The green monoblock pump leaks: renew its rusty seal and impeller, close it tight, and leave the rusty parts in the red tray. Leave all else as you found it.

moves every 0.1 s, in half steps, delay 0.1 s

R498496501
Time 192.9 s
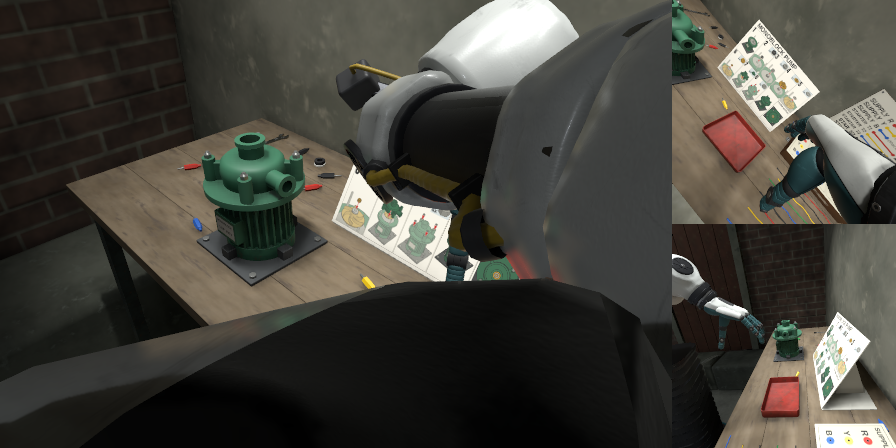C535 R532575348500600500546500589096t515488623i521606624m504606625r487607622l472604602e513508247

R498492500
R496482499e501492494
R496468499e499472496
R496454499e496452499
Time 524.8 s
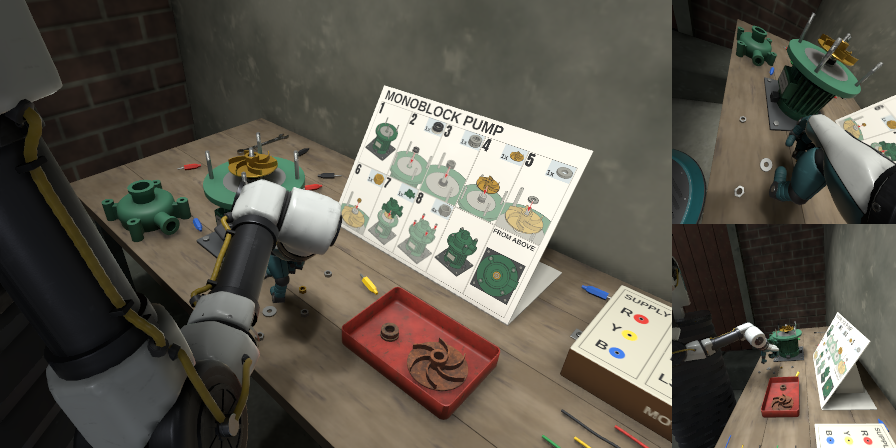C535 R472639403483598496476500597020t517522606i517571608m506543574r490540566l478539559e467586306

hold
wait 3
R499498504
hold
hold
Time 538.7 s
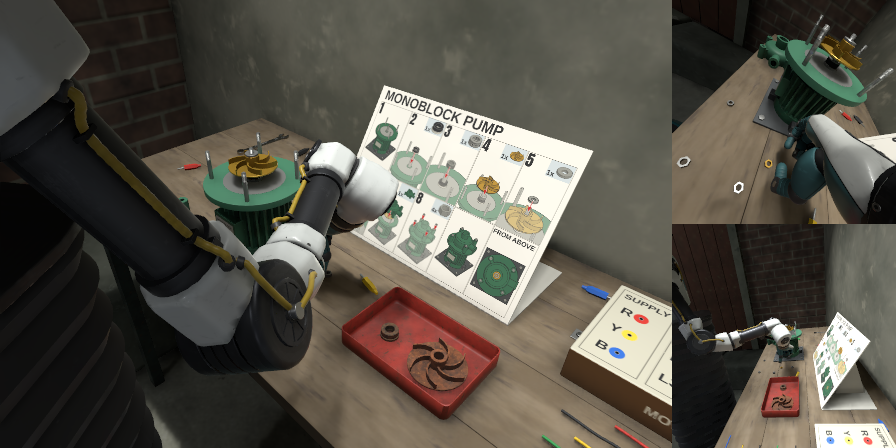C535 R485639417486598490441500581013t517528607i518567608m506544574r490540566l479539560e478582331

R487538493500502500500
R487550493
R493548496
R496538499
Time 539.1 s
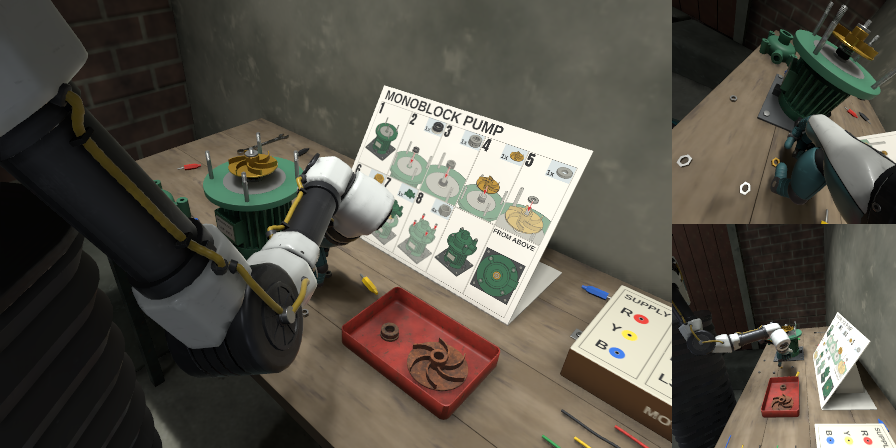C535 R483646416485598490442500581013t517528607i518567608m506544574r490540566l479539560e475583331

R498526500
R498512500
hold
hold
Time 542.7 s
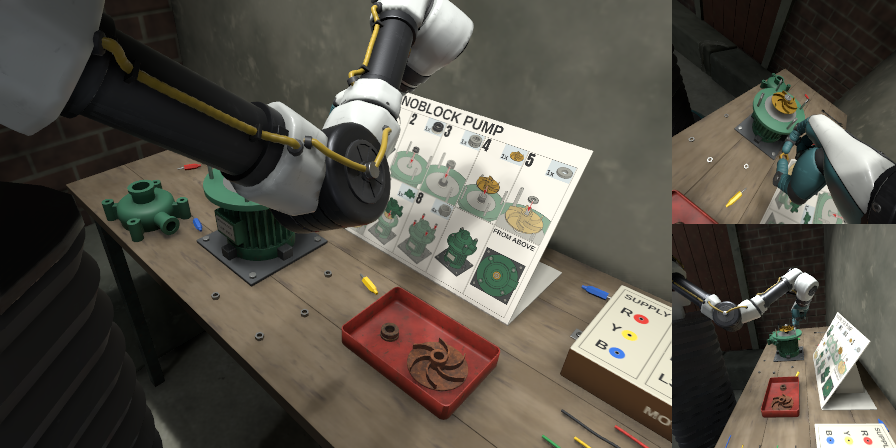C535 R506590429490598486418500557002t518534606i519557608m506545562r490543556l478542551e496561355

hold
hold
hold
R499496498
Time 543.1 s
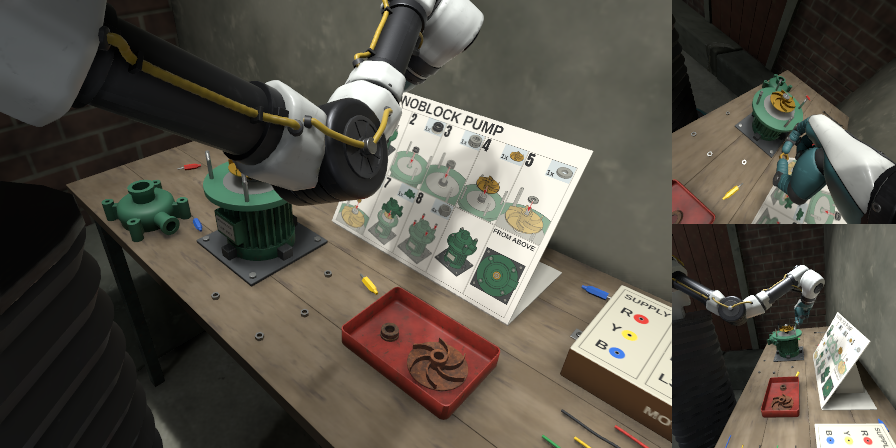C535 R509589431490598485416500555002t518534606i519557608m506545562r490543556l478542551e496557361

B500500501
B498504510
B495510526
B491516543
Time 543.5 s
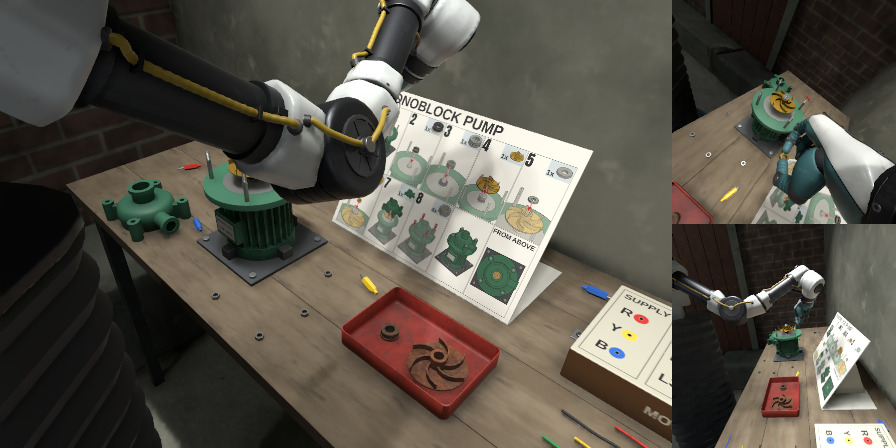C535 R507589433490598485415500553002t518534606i519557608m506545562r490543556l478542551e495557362

B488521556
B486524563
B486524565
B488521559
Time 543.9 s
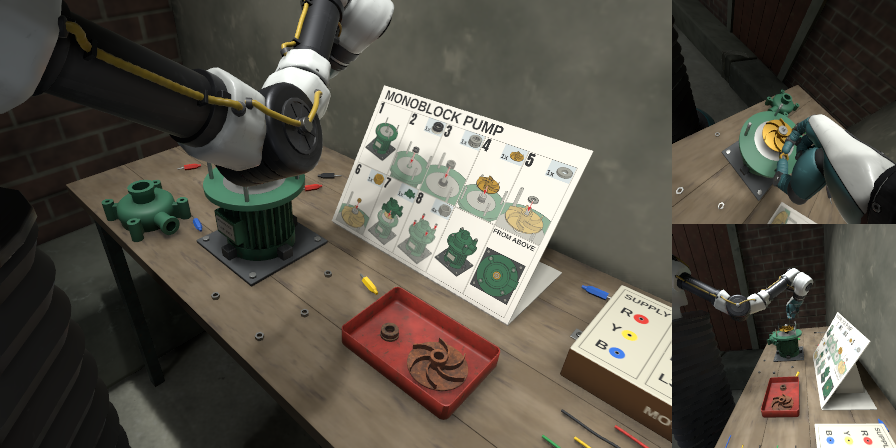C535 R476588446494598483408500538002t518534606i519557608m506545562r490543556l478542551e479557373

B491517547
B494511530
B497504513
hold
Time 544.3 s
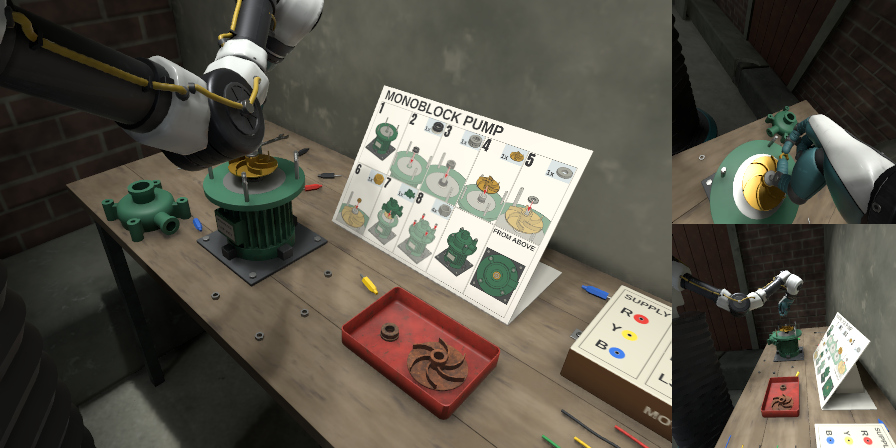C535 R455588452496598483404501527002t518534606i519557608m506545562r490543556l478542551e464557381

hold
hold
R491494496502500500500
hold
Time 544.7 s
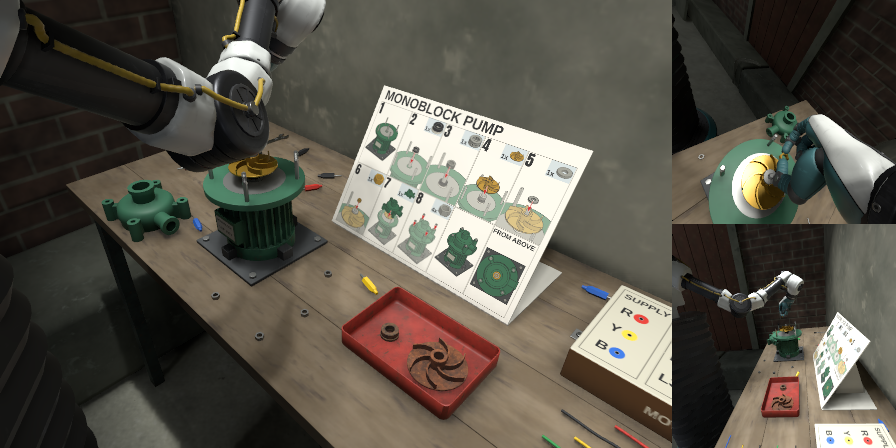C535 R456589452495598483404500527002t518534606i519557608m506545562r490543556l478542551e464557381

R497496497500500500500
hold
hold
hold
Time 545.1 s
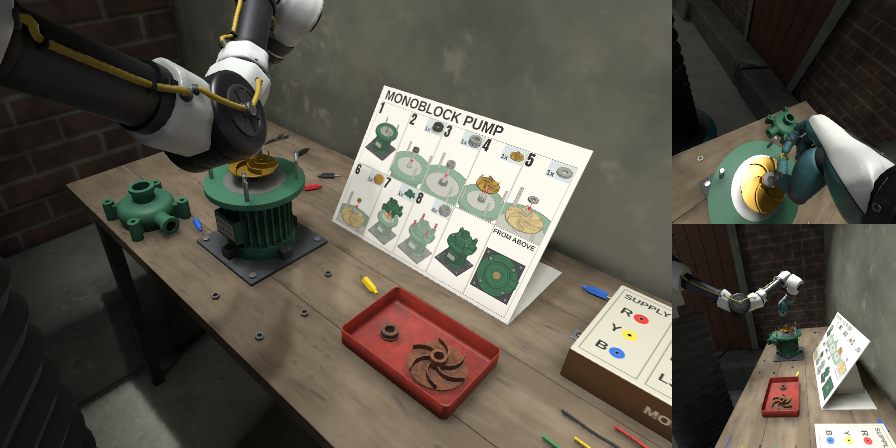C535 R455589452495598483404500527002t518534606i519557608m506545562r490543556l478542551e464557381

R499498498
R507512498500502500500
R517530496500506500500
R523536498500506498500
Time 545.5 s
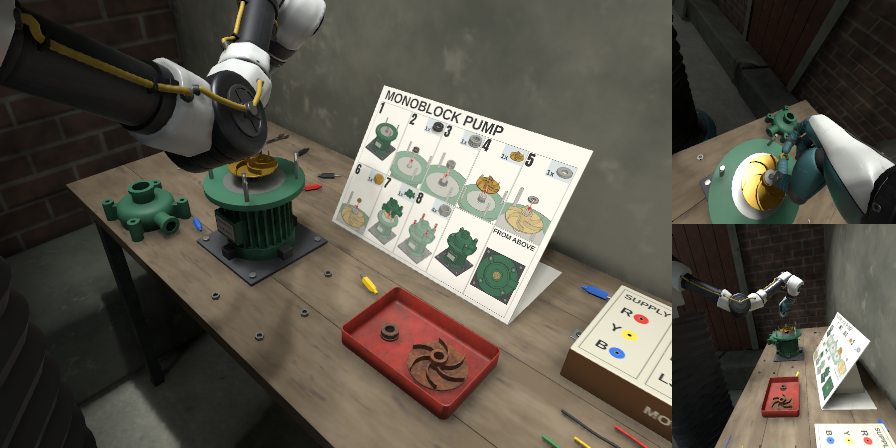C535 R456591452495598483404500528002t518534606i519557608m506545562r490543556l478542551e464557381

R521532497502506499500
R511516499
R503504497
hold
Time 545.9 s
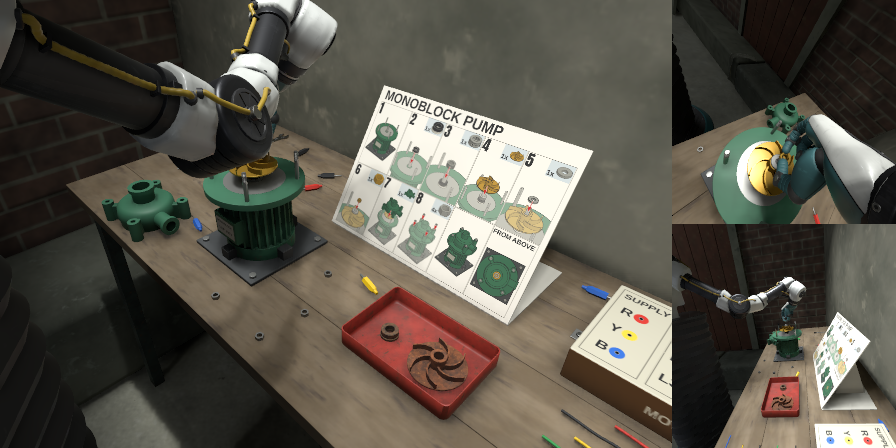C535 R460597452495599484405500531002t518534606i519557608m506545562r490543556l478542551e465558380

hold
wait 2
R499496496
hold
hold
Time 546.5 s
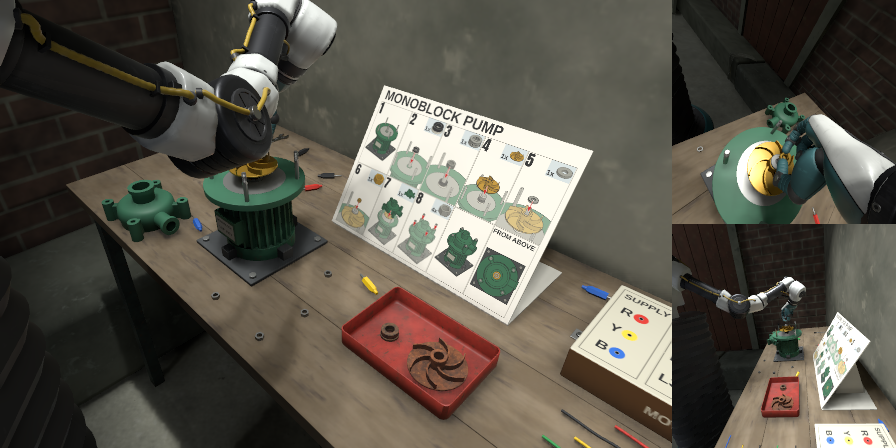C535 R460597452495599484405500531002t518534606i519557608m506545562r490543556l478542551e465558379

R497496497
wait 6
R499504498
R499512498498500500500
R499514498
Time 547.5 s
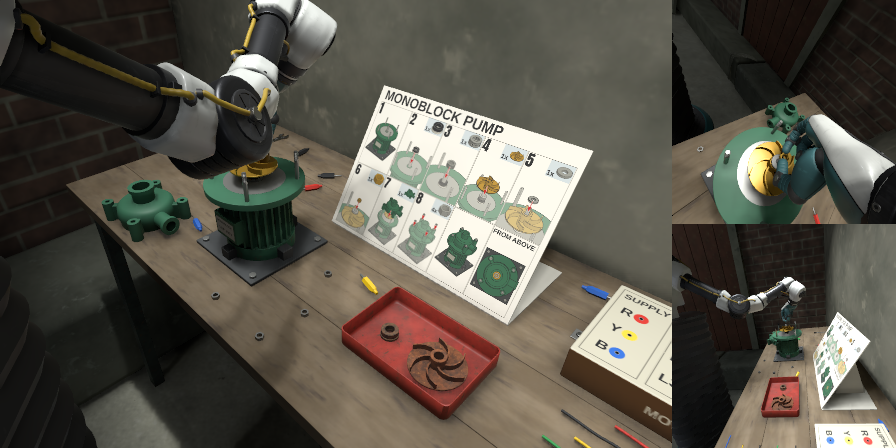C535 R460597452495599484405500531002t518534606i519557608m506545562r490543556l478542551e465558379

R497508497500500500500
R497502497
hold
hold
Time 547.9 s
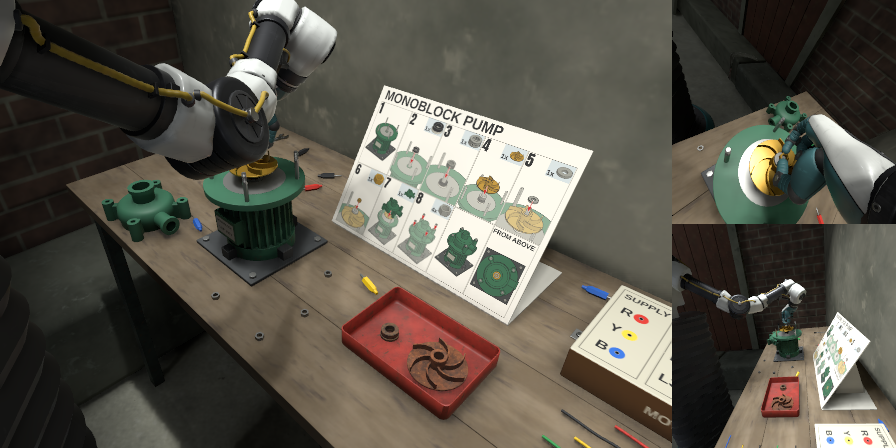C535 R460600452495598483405500531002t518534606i519557608m506545562r490543556l478542551e464558380

R499500498t501508496i502491494
R499502498502504499500
R500502498509524496500t500509496i501490495
R501498496516546492500t500509496
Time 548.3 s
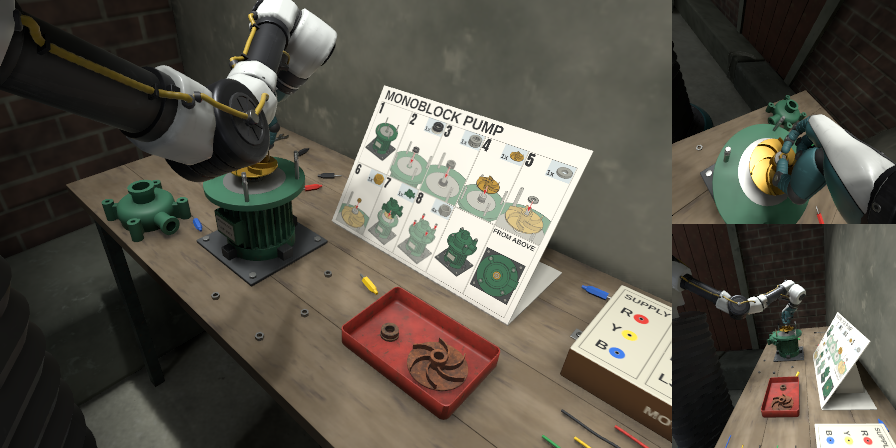C535 R460601452495599485406500534002t518534606i520557608m506545562r490543556l478542551e464559379

R501498494517568488500
R501500494516586487500
R501498496513596489500
R501498496506598493500
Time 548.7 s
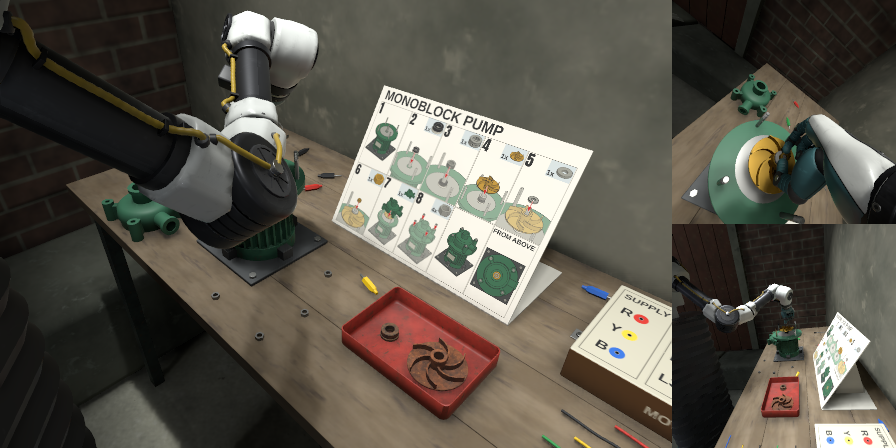C535 R461601452499600498436501577002t517534606i518558609m506545562r490543556l478542551e473567360

R501498496502602499500t501507496i502490494
R501498496502604500500
R499498496500608498500t501507497
R500498494500610498500t500507497i502491495
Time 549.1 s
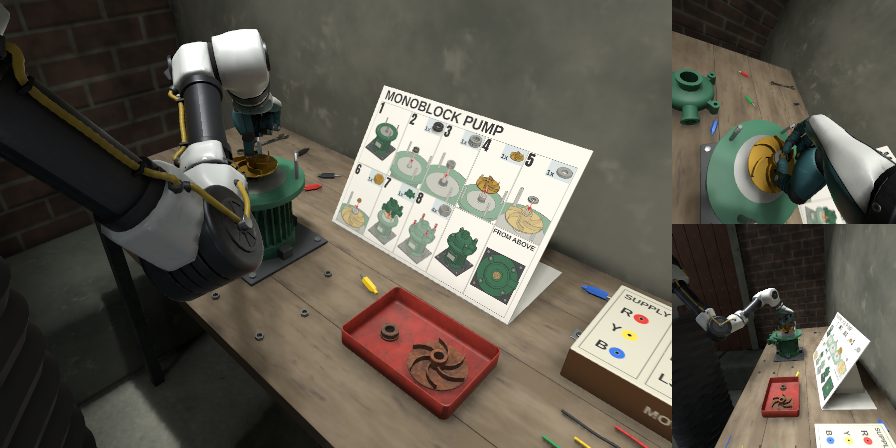C535 R461601452499600500505500600002t518534606i518557609m506545562r490543556l478542551e464577351

R500498494500610500500
R498496493498598500500
R498496493499580498500t500506498i501493496
R497496495499528498500t500502499i500497498
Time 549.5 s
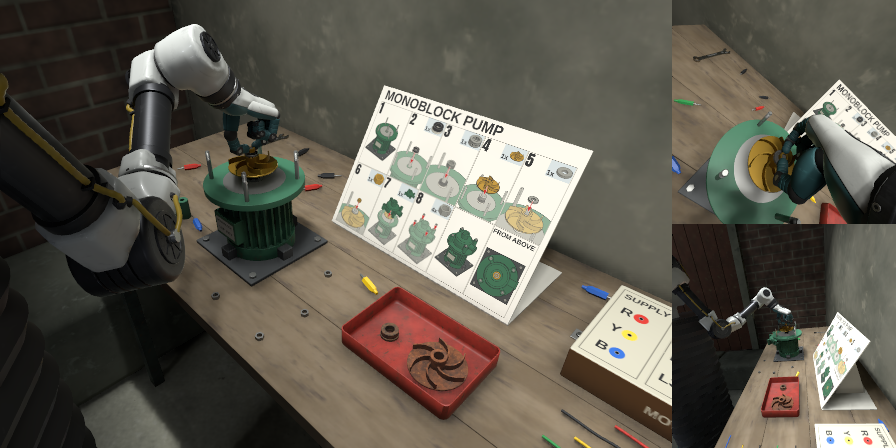C535 R461601451499600500571501570002t518534606i519558609m506545562r490543556l478542551e442582358

R499496496500472498500t501499500i500501500
R500498498500426500500t501496500i500503500
R500498498500400500500t500494501i500505500
R498496500500390500500t499494501i499506499m500499505r500499502l500499501
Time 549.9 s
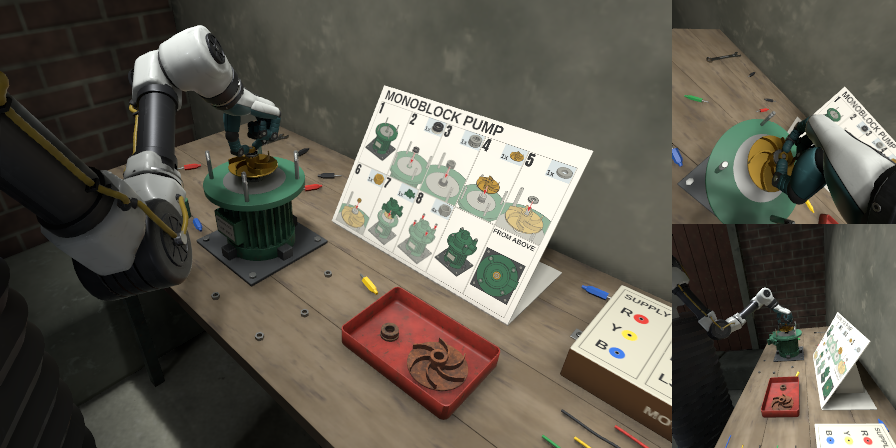C535 R461601451500600500550500587006t518532606i518560609m506545562r490543556l478542551e444583356

R496496501500388500500t499499500m500499506r500498506l501498505
R495494503500392502500i499501499m500500506r500498504l500499504
R496494501501396502500m500500506r501497504l501498504
R496494501501398502500t500505500i501495500m500500506r500499506l501499505
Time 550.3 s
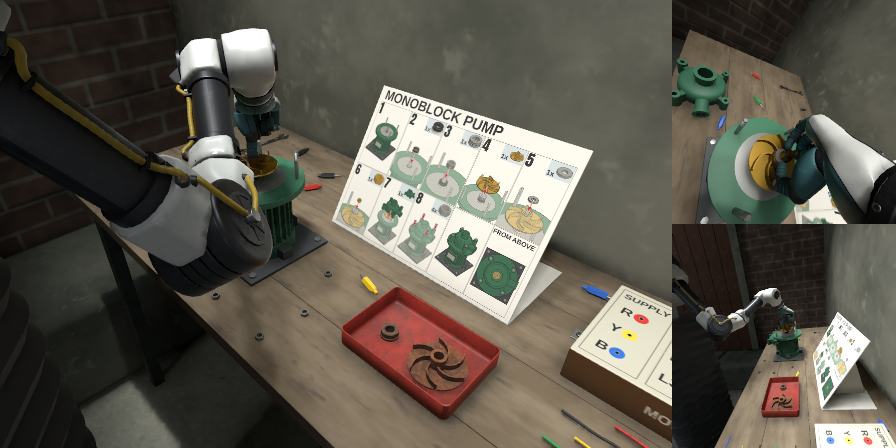C535 R461601451501600499474501596010t518529607i517565608m506544569r490541560l478540555e467575352

R496494501501400502500t500505500i501495500
R496494501501400502500i501495500
R496494501501412502500i500495500m500500501
R496494501500430502500t500499499i500497499
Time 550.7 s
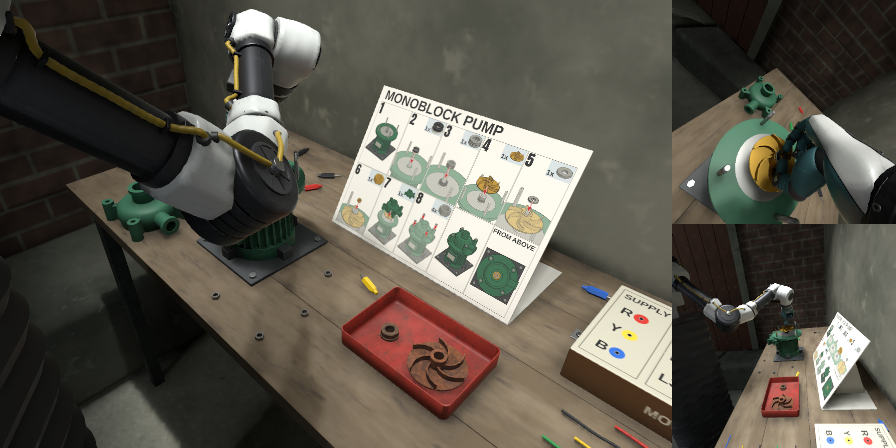C535 R461601452501600500416500555003t518534607i518560608m506544574r490540566l479539560e473566361

R496494499500476500500t501503497i501495497m500500497r500500497l500500498
R499496498500526500500t501507496i502493495
R501498494500568500500m500500497r500500497l501500497
R501496494500590500500t500509496i501491496m500500497r500500497l501501497
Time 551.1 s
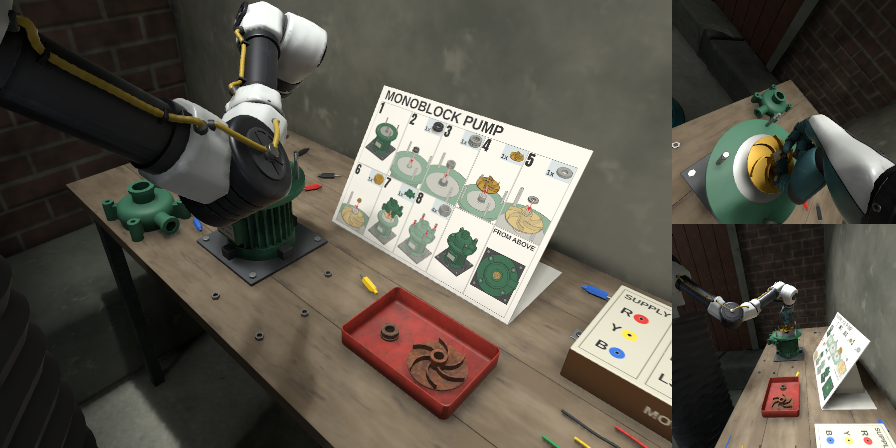C535 R461601452500600500414500551002t518534606i519558607m506544571r490540564l479539558e471564366

R499496496500598500500m500500497
R499498496500600500500m500500497r500500497l500500498
R499498496502600500500m500500497r500501497l500500498
R499498496502604500500t501507496i502490494m500500497l500500498
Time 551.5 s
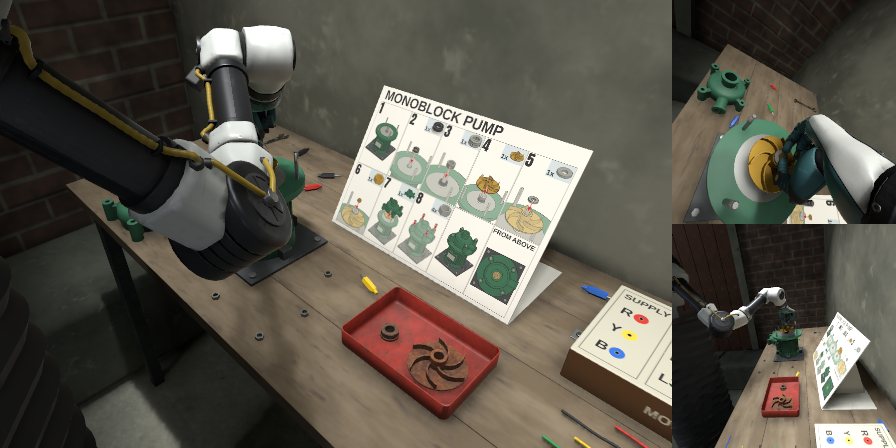C535 R461601452500600499467500595001t517535606i518558608m507544568r490540560l479540555e472571354

R499498496500608500500m500500497r500501497l500501498
R499498496500610498500
R499498496499614498500m500501498r500501498l500501498
R497498495499600498500
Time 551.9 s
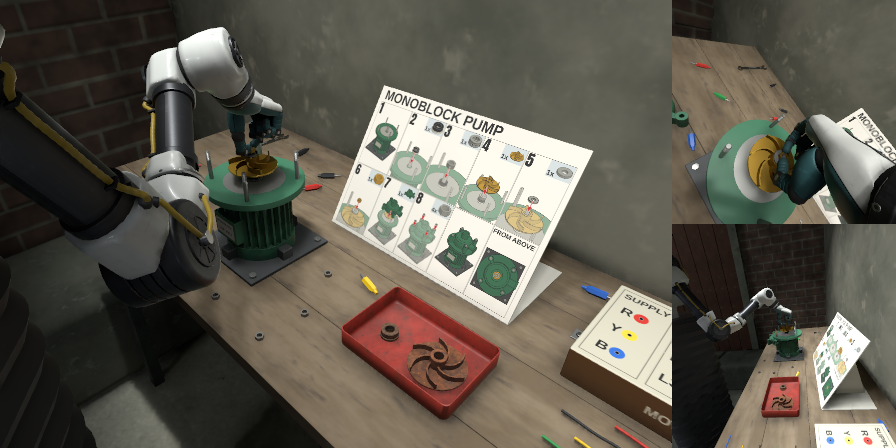C535 R461601451500600500544500590002t518534606i518558608m507544564r490541557l478541552e453581353

R497498495500578498500
R499498496500548498500t500507497m500500499r500501499l500501499
R499498496500522500500
R499498496500506500500
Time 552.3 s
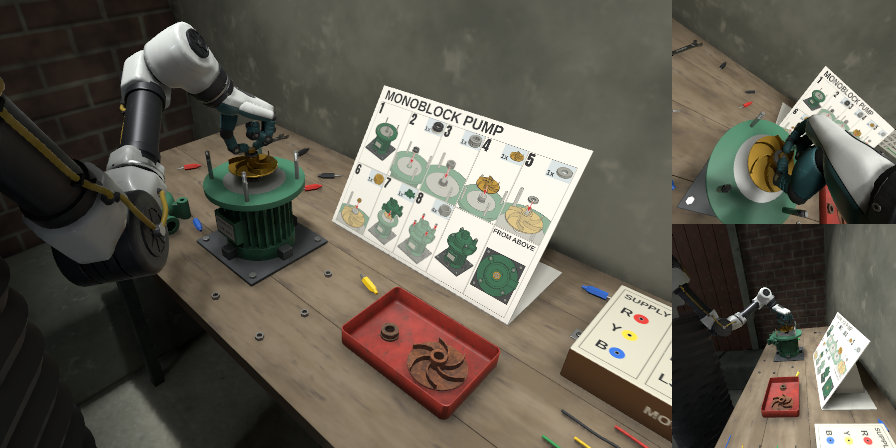C535 R461601451500600500580500560002t518534606i518558608m507545563r490542556l478542551e437582361

hold
Ri502491495
R499498498500482500500t500503499i501496498
R499498498500456500500t500499500i500501500
R499498498500428500500t500497501i499503500
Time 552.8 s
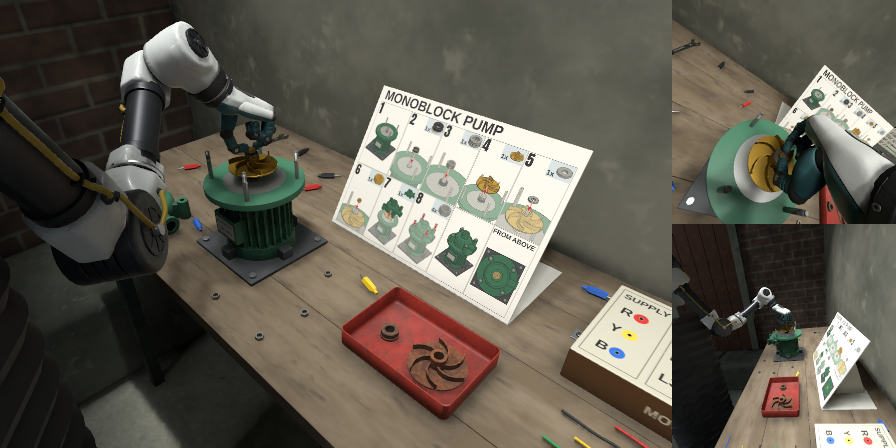C535 R461601451500600500578500562002t518534606i519558608m507545563r490543556l478542551e438582361

R500498500500402500500t500495501i499505500
R498496501500390500500
R496494501502388500500t500499500i500503500m500500502r500499502l500499501
R496494501502394500500m500499506r500497503l501497503
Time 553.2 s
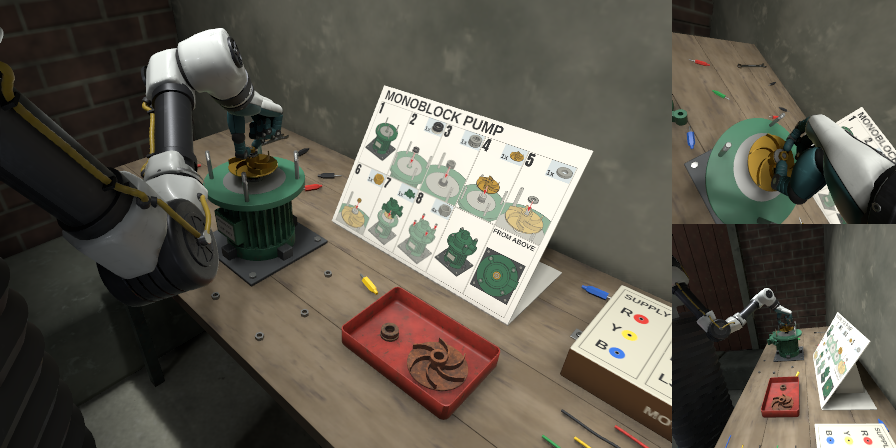C535 R462601451501600499524501597009t518530606i518563608m507545563r490543556l478542551e455580353

R496494501501398502500m500498507r500498506l500499504
R496494501500400502500t499505500i500495500m500499509r500499509l501498508
R496494501501400502500
R496494501501402502500i501495500
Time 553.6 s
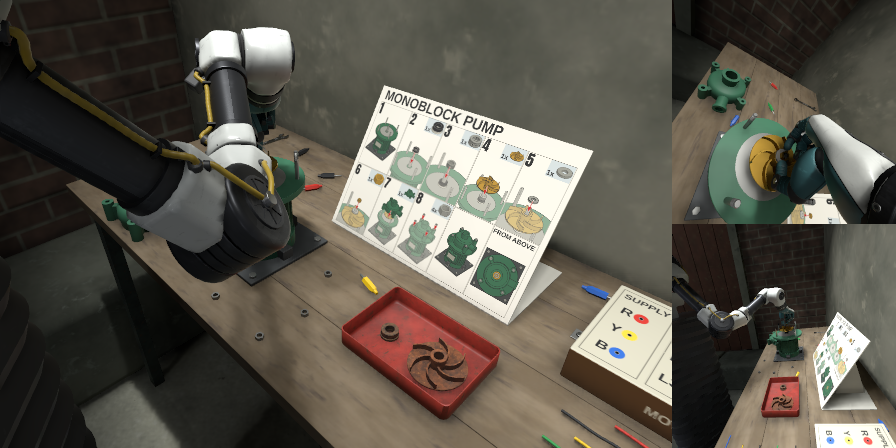C535 R461601451501600499451502587006t518531606i518563608m507543570r490540562l478540556e472571354

R498494501501410502500t500498500i500499499
R496494501500424502500t501501498i501496497r500500499l500501499
R496494499500464502500t501505497i501493496m500500497r500500497l501500497
R498494500500518500500l501500497
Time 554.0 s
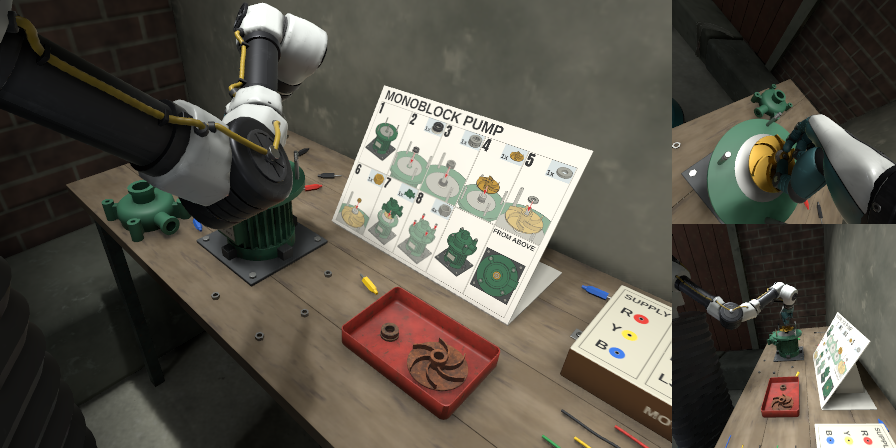C535 R461601452501600500409500540003t518533606i518559607m507543574r490540566l479539559e470564368

R501496496500562500500i501496498m500500497r500500497l501500497
R501496496500586500500t500504498m500500497r500500497l501500497
R501498496500596500500t500505498i501495498m500500497r500500497
R499498496500600500500t500505498i501493497m500500497r500500497l500500498
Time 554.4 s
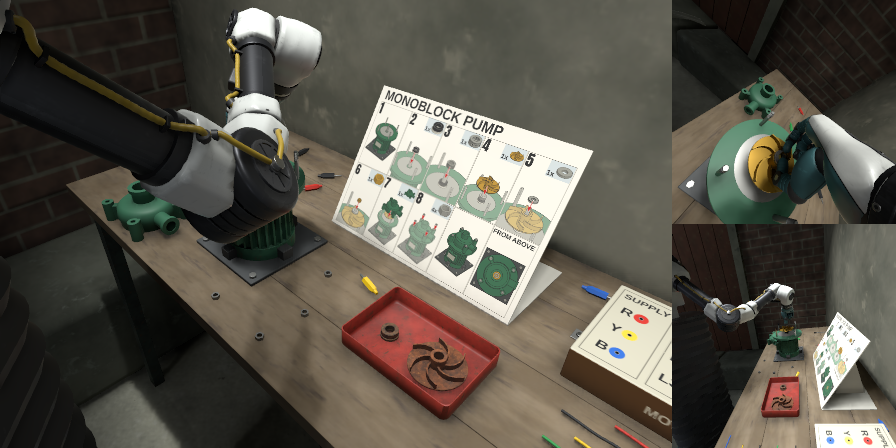C535 R461601452500600499427501568001t518535605i519559607m507543570r491540562l480539555e473567360

R499498498502598500500t500506497i501492496m500500497r500500497l500500498
R499498498502604499500m500500497l500501498
R499500496500608498500t501508496i502490495m500500497r499501498
R499500496500612500500t501508497l500501499
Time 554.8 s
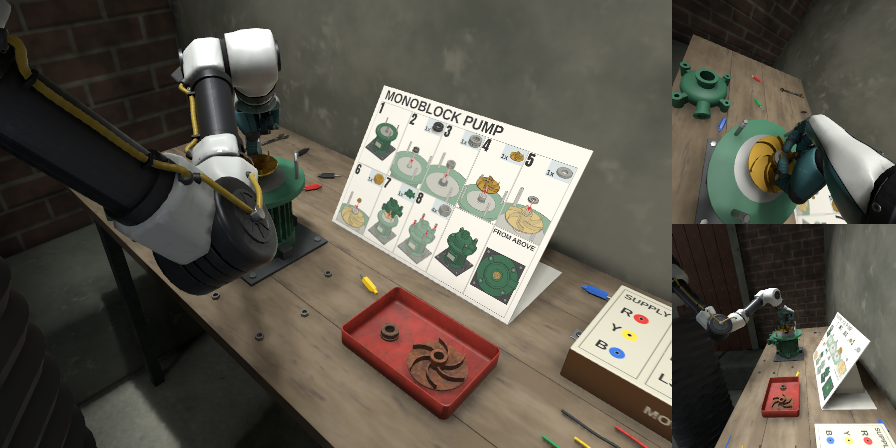C535 R461601452500600500490500600001t518535605i518559608m507543566r491540559l479539553e466576351

R499500496500612500500m500501498r500501499
R499498496499602498500r500501499l500501499
R497500495499584498500
Rt500504498i500495497
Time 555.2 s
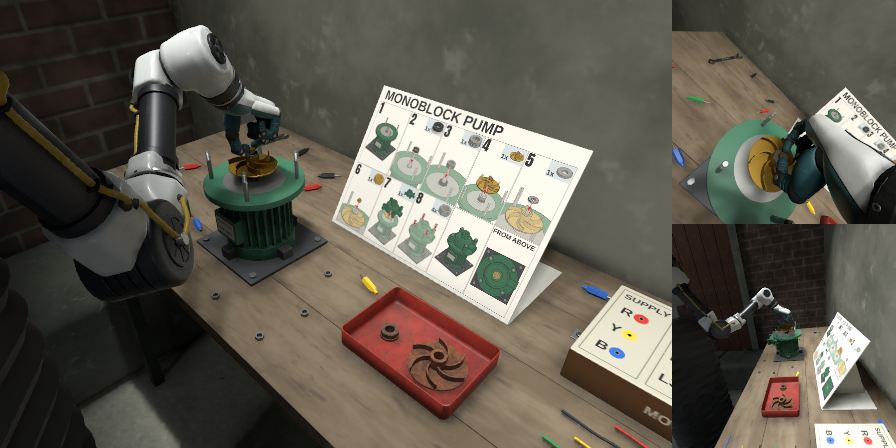C535 R461601451499600500563500577001t518535606i519558608m507544563r490541557l479540552e443583357

R499500498500488500500t500500499i500500499m500499501r500499500l500499501
R500500498498440500500t500498501i500502500
R500498498498408500500t500495501i500505500
R498498500500392500500
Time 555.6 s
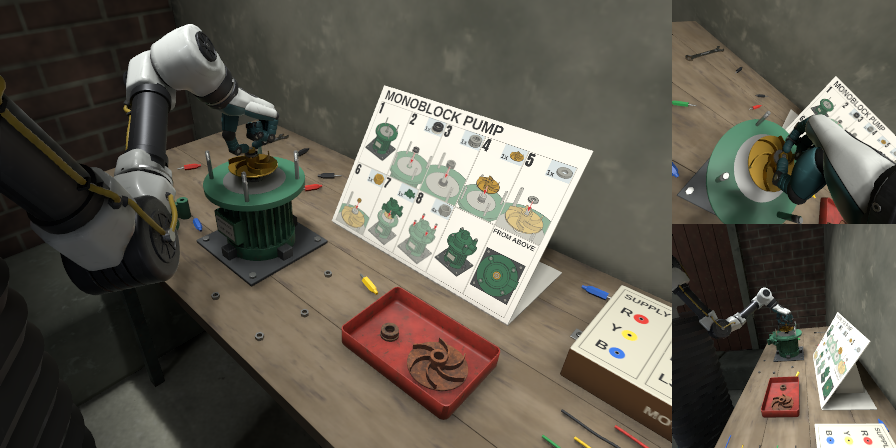C535 R461601451500600500564500577002t519534605i519559607m507544564r490540557l478540552e443583358

R496496501502388500500i500503500r500500501
R496494501502390500500i500501500m500500505r500500503l501499503
R496494501501394502500t499500500i499501500m500500506r500499504l500499503
R496496501500398502500t499504500i499497500m499500509r500500508l500500507
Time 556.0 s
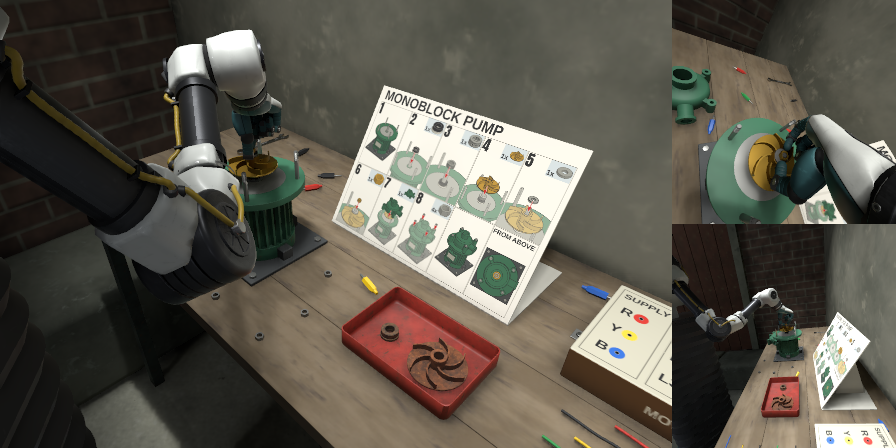C535 R461601451501600499490501600009t518530606i519564608m507543565r490540559l479539553e465576352

R496494501500400502500t499505500i500495500l500500505
R496494501501400502500
R496494501501406502500t500503500i500499500
R496494501501422502500t500498499i500499499
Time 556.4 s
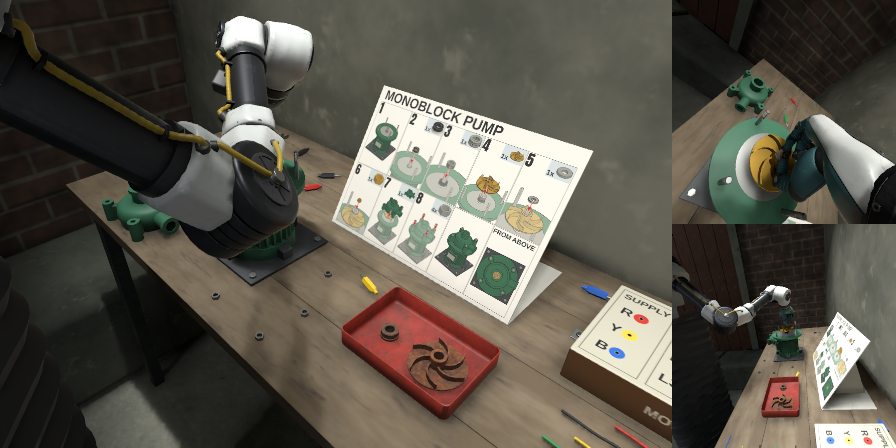C535 R461601452501600499426501567003t517534607i518561608m506543574r490540566l479539559e473567360

R496494499500454502500t501501498i501495498m500501499r500500498l500500499
R496494499500506500500t501505496i502492496m500500497r500500497l501500497
R499496498500552500500t501508497i502491496
R501496494500582500500t501509497i501492496m500500497r500500497l501501497
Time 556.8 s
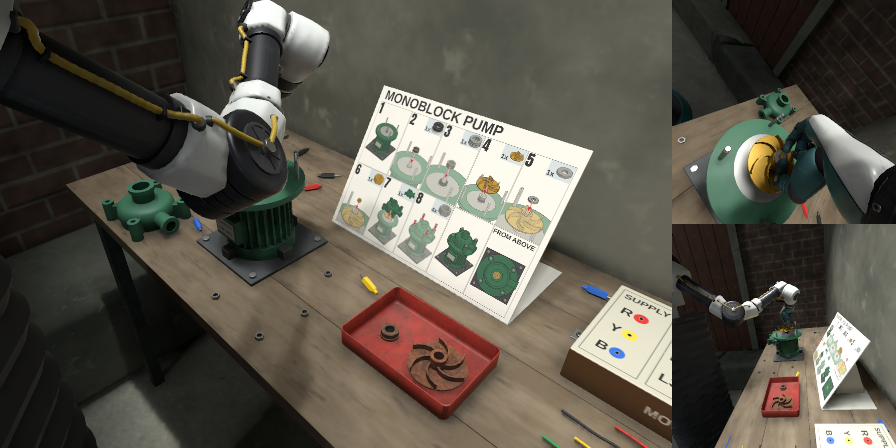C535 R461601452500600500409501542002t518533605i519558607m506544573r490540565l479539558e470564367

R501496494500594500500i501491496m501500497r500500497
R499498496502598500500m501500497r500500497l500500498
R499498496502600500500m500500497r500500497l500500498
R497498495500602500500
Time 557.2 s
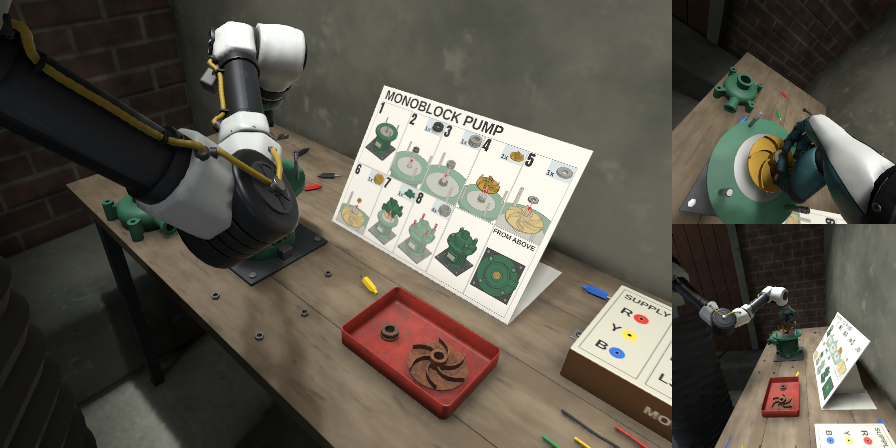C535 R461601452500600500452500588001t518535606i519559608m507543569r491540561l479540555e473570354

R497498497500606498500i501490494m500500497r500501497l500501498
R499500496500610498500
R499500496500614498500m500500497l500501498
R499498496500606498500t500507496m500501498r499501499
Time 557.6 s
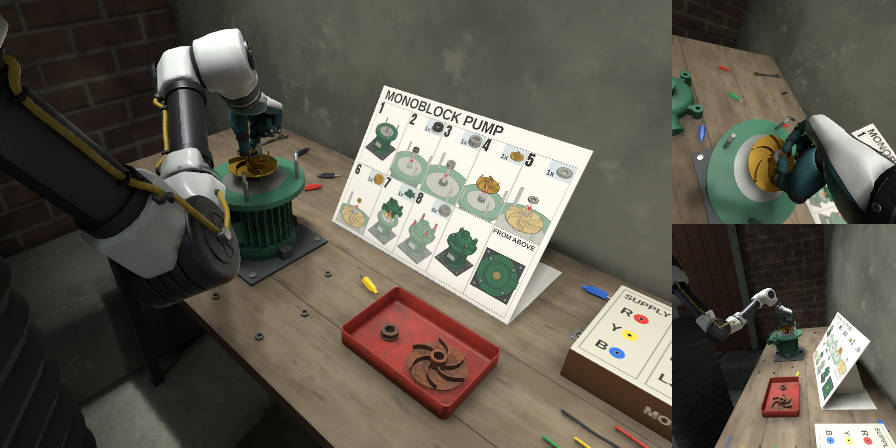C535 R461601451499600500526500596001t518535606i518559608m507543565r491541558l479540553e455581353

R497498495500586498500
R499498498498552500500t500505498i501494497
R499498498498500500500t500501500i500499500m500499501r501500500
R499498498500450500500t501499500i500502500l500500501
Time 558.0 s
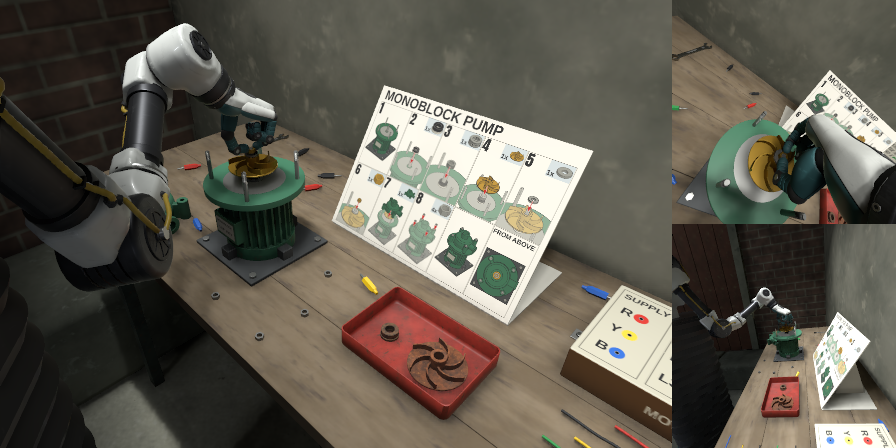C535 R461601451500600500577500564002t518534606i518558608m506544563r490541557l478541551e438582360

R500498498500412500500t500496501i499504500
R500498500500394500500t500495500i500505500r500499500
R498496501500388500500i500503500
R496494501502390500500t500499500i500502500m500500504r500499502l500500502
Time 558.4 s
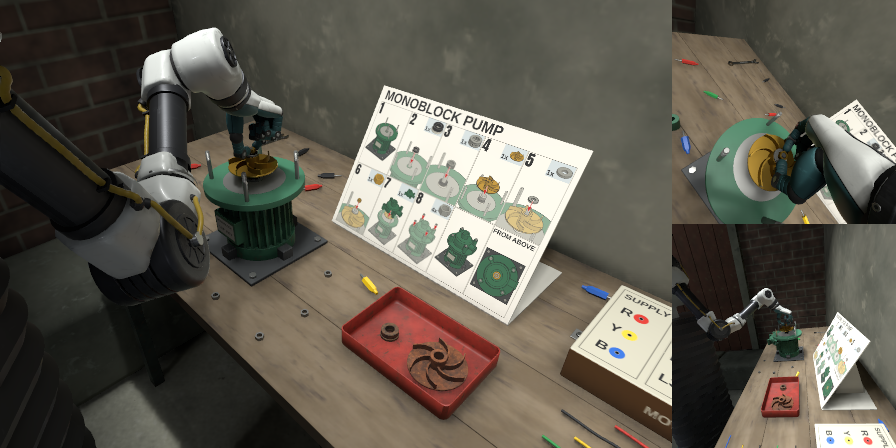C535 R462601451500600499533501594006t519531606i518562608m506543564r491541557l478541552e453581353

R494494500501394502500t499500500m500500506r500498503l500500503
R494496500501398502500i500498499m500500509r499500506l501498505
R495494503501400502500t499505500i501494499r499500507l501498506
R498494501500400502500m500501504
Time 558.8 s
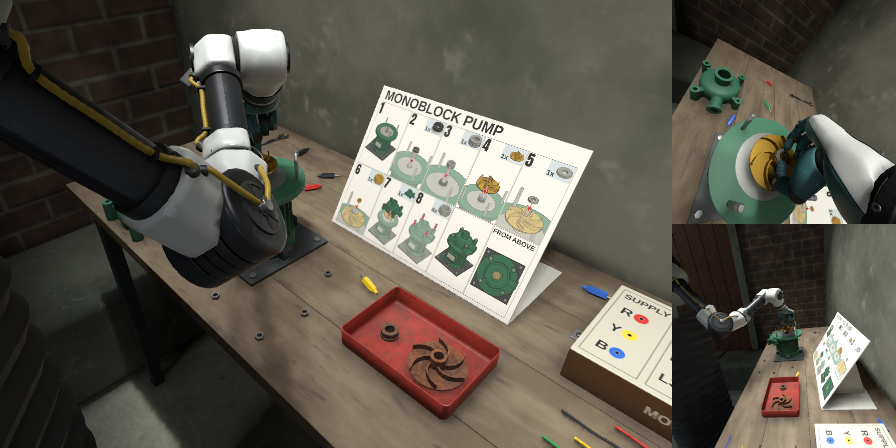C535 R461602451501600499458501591008t518530606i518564608m507543571r491539561l478540555e471572353

R496494501500404502500i501495500
R496494501501418502500t500501500i500501500
R496492499501438502500t500500499i500497498m500500499r500501500l500500499
R496494499500466500500t500504497i500495496m500500497r500501498l500500497
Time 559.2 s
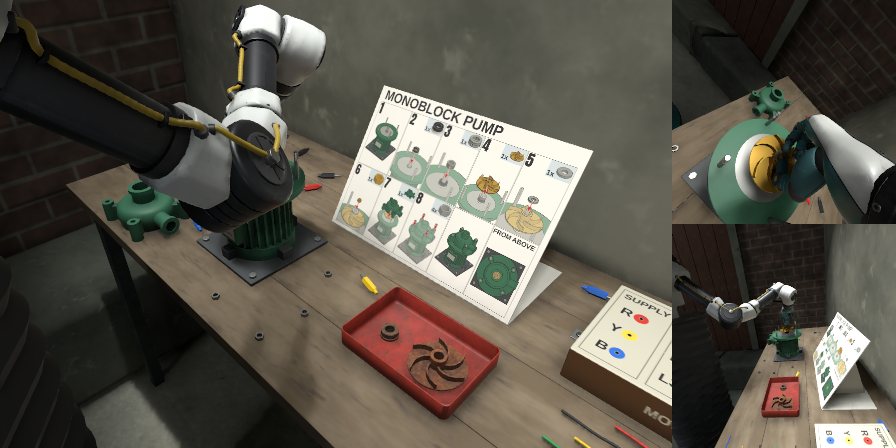C535 R461601452500600500410501545003t518533606i519559608m507544575r490540566l479539560e471565366

Rt500505497i501493496r500500497l501500497
R499496498500500500500t500502499i500498499m500500497r500500497
Rm500500497r500500497l501501497
Rt500501499m500500497r500500497
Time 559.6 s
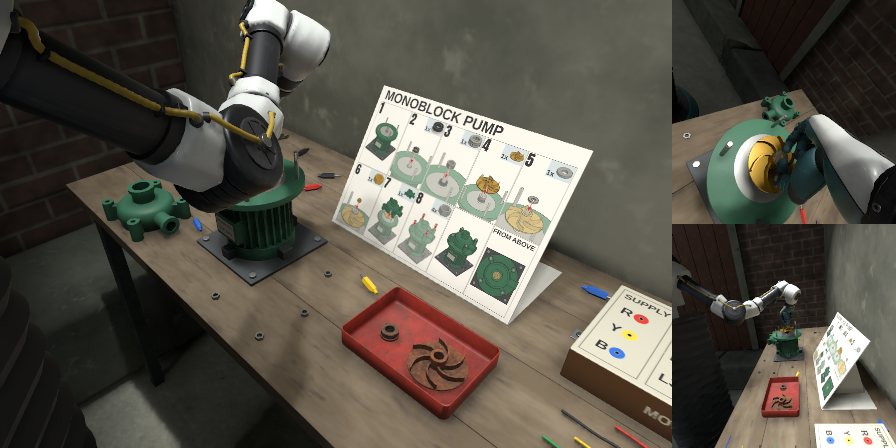C535 R461601452500600500405500531002t518534606i518558607m507544571r490540563l479539557e469563371

R499496498500508500500t500503499i500496499m500500497r500500497l500500498
R499496498500530500500i501496499m500500497r500500497l500500498
R499496498500556500500
R501498496500578498500t500504498i501495498m500500497r500501498l500501498
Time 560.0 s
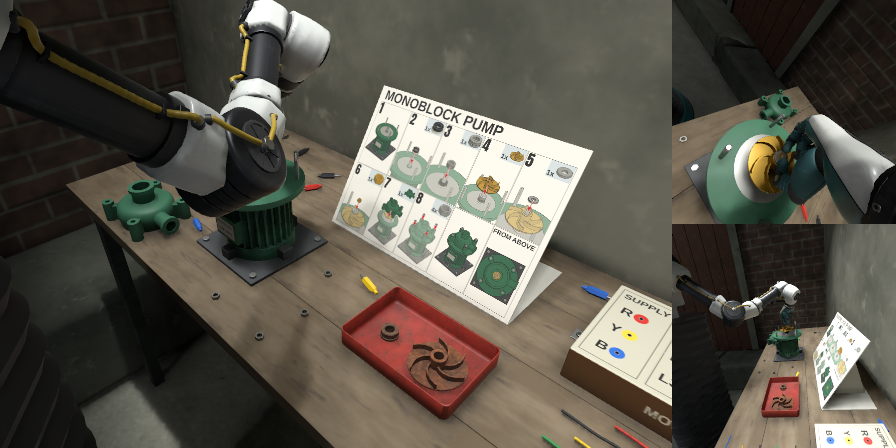C535 R461601452500600500408500540002t518534606i518558607m507544567r490540560l479540554e470564368

R501498496500592500500t501505498i501494498m500500497
R501498496500598500500t501506497i501493497r500501498
R499500496500600500500t501507497i501492496m500501498l500501499
R499500496500600498500t501508496i501491495r499501499
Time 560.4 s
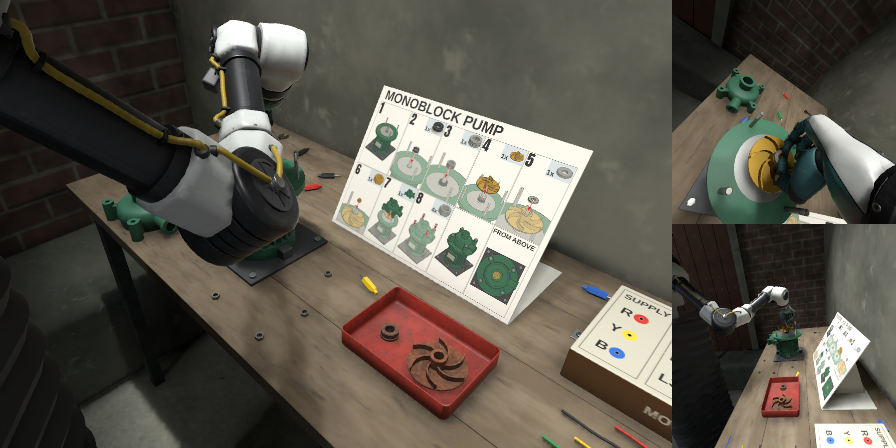C535 R461601452500600499449501586001t518534606i519558608m507544564r490541558l479541552e473570355

R499500496500604498500
R499500496500608498500r500501499
R499500496500612498500r500502499
R499500496498608500500
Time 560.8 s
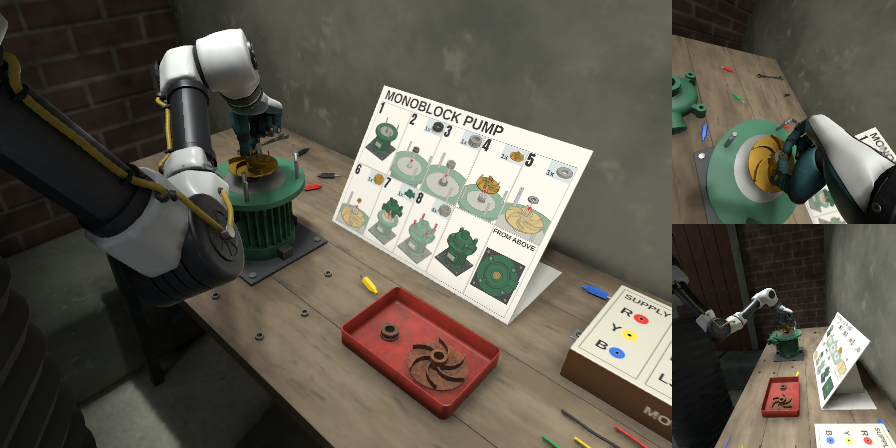C535 R461601452500600500523500597002t518534606i518558608m507545563r490542557l478541551e456580352

R499500496498590500500
R497500495499562498500t500506497i501493496
R499500496499510498500t500502499i500498499
R499500498498458500500t500499500i500501500r500499500
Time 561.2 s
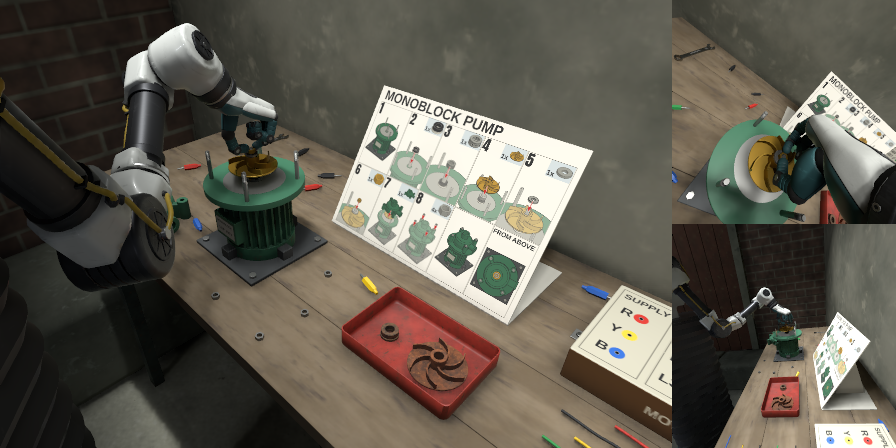C535 R461601451500600501576500564002t518534606i518558608m507545563r490543556l478542551e438582360

R500500498498418500500t500496502i499504500
R500498500500396500500t500495501i500505500
R498496500500390500500i500504500
R494496500500390500500t500499499i500503500m500500502r500500501l500499501
